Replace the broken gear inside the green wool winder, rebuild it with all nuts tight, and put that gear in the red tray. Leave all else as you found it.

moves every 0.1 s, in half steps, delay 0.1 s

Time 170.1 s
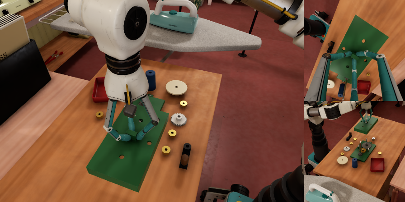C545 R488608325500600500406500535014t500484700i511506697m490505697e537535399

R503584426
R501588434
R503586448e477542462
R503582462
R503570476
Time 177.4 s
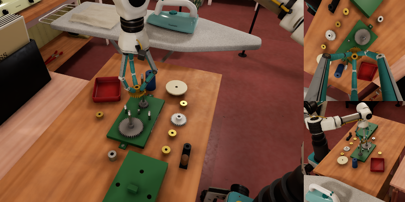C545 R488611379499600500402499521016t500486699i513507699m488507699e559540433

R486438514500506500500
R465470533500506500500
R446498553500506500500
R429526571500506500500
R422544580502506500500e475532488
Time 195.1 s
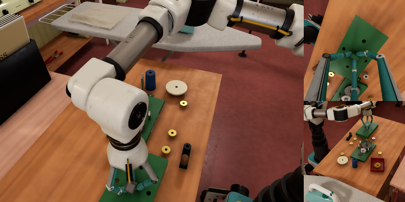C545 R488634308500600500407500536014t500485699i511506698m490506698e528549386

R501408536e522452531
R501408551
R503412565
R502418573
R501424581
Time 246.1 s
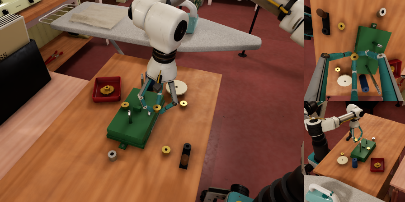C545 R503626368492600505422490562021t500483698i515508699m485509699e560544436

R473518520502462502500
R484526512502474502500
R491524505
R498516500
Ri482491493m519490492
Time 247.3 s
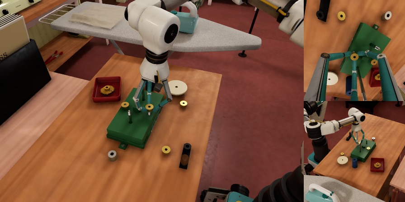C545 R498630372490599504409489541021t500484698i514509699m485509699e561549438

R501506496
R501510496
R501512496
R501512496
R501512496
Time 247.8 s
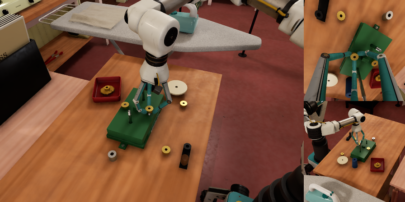C545 R498632372490599504409489541021t500484698i514509699m485509699e561549438

R502510498
hold
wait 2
R500498498i480490493m521489492
R500496500500502500500i480490492m522488491
R500496500498512500500
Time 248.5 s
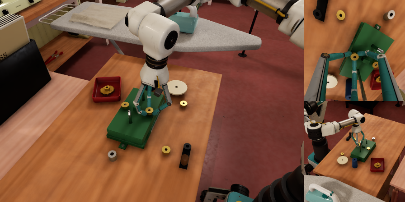C545 R498634372490599504409489541021t500484698i514509699m485509699e561551438

R500496500498528500500
R500496500494564501500
R500496498491598505500e502494500
R502496498489624507500t499513496i478492492
R502496498487632506500
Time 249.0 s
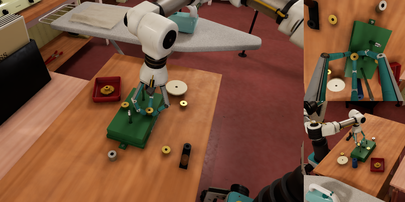C545 R498634372490599504426490567021t500483698i515507699m486509699e560551438

R502496498487636504500e504496503
R500496498485636504500
R500496498487636506500
R502496498487636506500i477493491m519488492e504492501
R502496498487636506500
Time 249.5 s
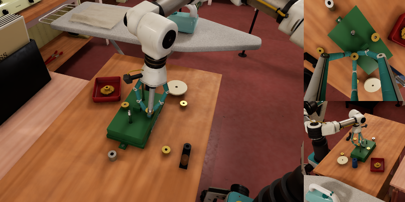C545 R498634372491600504515498599021t500483698i515507699m486509698e561549437

R500496498487636506500
R500498498487636506500e504496503
R500496498487636506500
R501496496487636506500e504488501
R501496496487636506500
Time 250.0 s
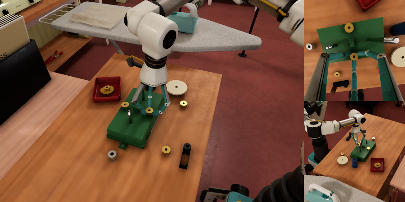C545 R498634372490599504591507542021t500482699i514508698m485508698e561547437

R501496496487636506500
R501498496487636506500
R500498498487636506500e506492503
R500498498487636506500
R500496498487636506500i479493493m520488492
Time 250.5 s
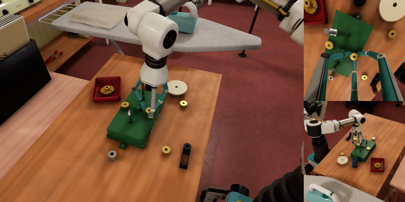C545 R498634372490599503584510447021t500483699i514508698m485508698e561546437

R501496496487636506500
R500496498487638506500e502490498
R500498498487634506500
R498498498489618505500m522488491
R498498498491594505500
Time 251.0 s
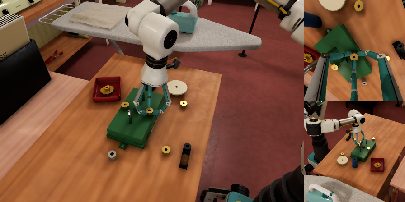C545 R498634372490599504501504400021t500483699i513509698m484508699e561543436

R498496498493560503500
hold
hold
hold
hold
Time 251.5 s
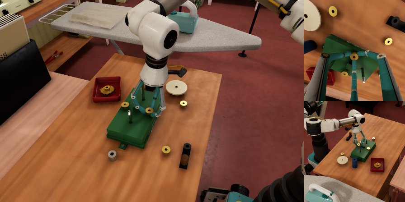C545 R498634372490599503458499409021t500483699i514508698m484508699e561543436

Rt499510497i485494495m517491493
R500492498502498500500t500503499i495498499m506497498
R502484498502490500500t500499500i501500500m499500500
R505478497504474501500t500499500i501501500m499501500e506490501
R505480497506438499500t500498500i501501500m498501500e508492503
R505488497510402497500t500498500i501501500m498501500
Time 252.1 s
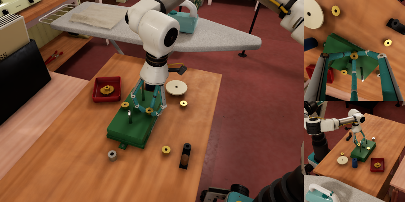C545 R498632372490599503466500406025t500481699i515509699m483509699e562542436

R502496498513378496500t500497500i504502500m497502500
R502498498513368494500t500497500
R500498498515366494500i504502501
R501498496515364494500t500498501i502501501m499501500e499512504
R501498496515364496500
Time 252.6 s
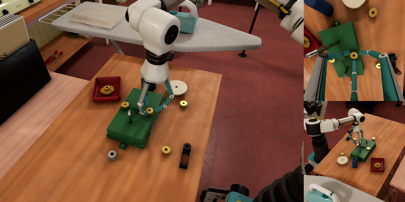C545 R499631372490599503551508414033t500477699i520512699m480511699e562543437

R501498496513364496500
R502498498513364496500
R500498498513364494500e499514504
R500498498515364496500
R500498498515364496500
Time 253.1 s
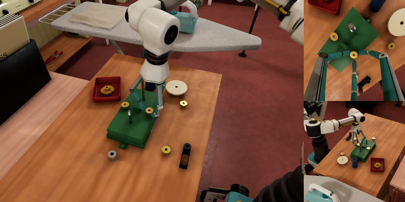C545 R499631372491600503599510497035t500476700i520512700m479512699e562546437

R502498498515364496500e503506505
R502498498513364494500
R501498496513364494500
R501498496513364494500
R500498498513364496500
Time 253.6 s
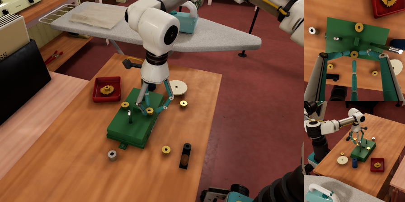C545 R499631372491600504557502582035t500476700i520512700m479512699e561547437

R502498498515364496500e503506505
R503498496515364496500
R501496496515364496500
R501498496513364494500
R500498498513366494500e503506505
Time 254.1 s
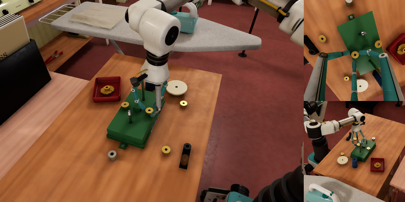C545 R499631372490599504462492592035t500476700i520512700m479512699e561549438

R500498498513366494500
R500498498513364496500
R500498498513364496500
R502500498513368496500
R500502498511394495500
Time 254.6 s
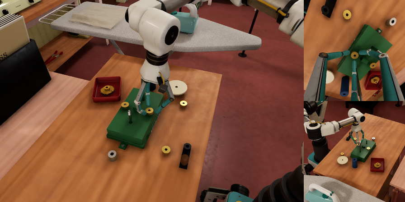C545 R498631372490599503402489518035t500476700i520512700m479512699e561550438

R498506498508426497500e500506502
R496510499506458499500
R496514499
R498510498502492500500
hold
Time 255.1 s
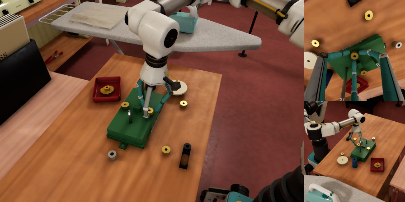C545 R498634372490599504404491475035t500476700i520512700m479512699e561552438

hold
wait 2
Rt500506500i496497500m505498500
R500498498500502500500m509495500
R500498498498512500500t500506500i496497500m504498500
R500498498498528502500t500505500i496498500m504498500
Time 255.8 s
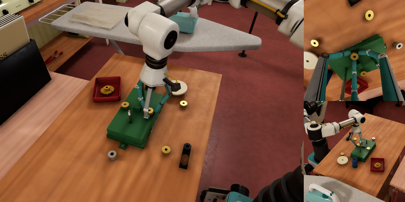C545 R498634372490599504404491474026t500481700i517510700m483510699e560552438

R500498498493564503500t500504498i495498498m504497498
R500498498491598505500t500510496i488494495m512492495
R500498498487620504500t500512495i484492494m515490494e502496500
R500498498487630504500
R500496498487632504500
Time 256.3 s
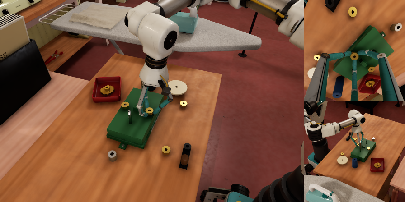C545 R498634372490599504403489523022t500483699i516509699m486509699e560552438

R500496498487634506500t500511497m513490495
R500496498487634506500i484493495
R500496498487634506500e504498503
R501498496487632506500
R501498496487632506500
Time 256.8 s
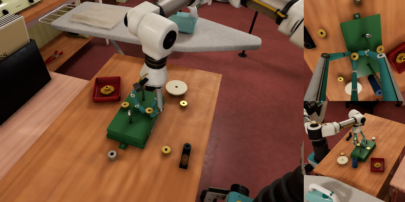C545 R498634372491599504464493593022t500482699i516508700m486508699e560552438

R501498496487632506500e502496500
R500496498487634506500
R500496498487634506500
R500498498487634506500t500513496i484493494m514490495e506492503
R500498498487634506500t500514495i482492493m516489494
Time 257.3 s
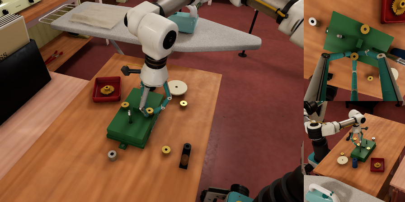C545 R498634372490599504557502582022t500483699i516508700m486508699e560550438

R500498498487632506500t500516495i480491492m518488493
R500498498487632506500t500517494i479490491m519487492
R500498498487632506500t500512496i485494494m513491495
R500496498487634506500e504490501
R501496496487634506500i486495495
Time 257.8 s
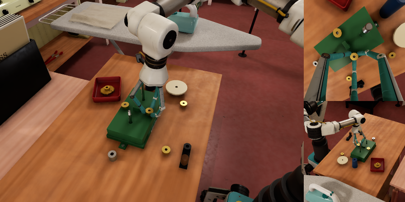C545 R498635372490599503600510499021t500483699i515508699m485508699e561549438

R501496496487634506500
R501498496487634504500
R500498498487634504500
R500498498487632504500e502494500
R501498496487632506500
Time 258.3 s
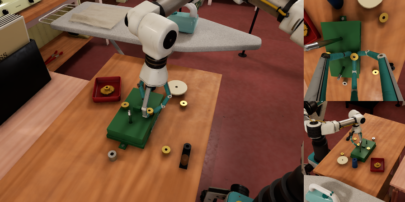C545 R498635372490599503555508417022t500483699i515509699m485509699e561547437

R501496496487630506500t500512496i484492494m517489494
R501498496489616505500t500514496i482491494m519488493
R500498498492594503500t500516495i480490493m521487492e500494498
R500498498495560503500m521487491
R500496498498530502500
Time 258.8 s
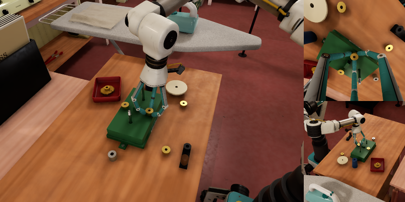C545 R498635372490599503470500405021t500484699i515508698m485509699e561546437

Rt500514496i482492494m519487492
Rt500510497i486495496m515490494
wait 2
R500496498t500505499i493497498m508495498
R500492498500498500500t500501500i500499500m500499500
R503484496502490500500t500499500i501500500m499500500
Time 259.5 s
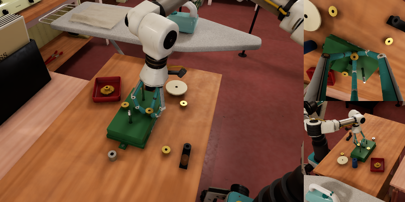C545 R498635372490599503458499409022t500483699i515509699m485509700e561545437

R505478495504474501500t500499500i501501500m499501500
R507480495506438499500t500498499i501501499m498501499
R505488497510404497500t500498500i502501500
R502496498513378494500t500496500i503501500m496502500e501510504
R500498498513368494500t500496500m497502500
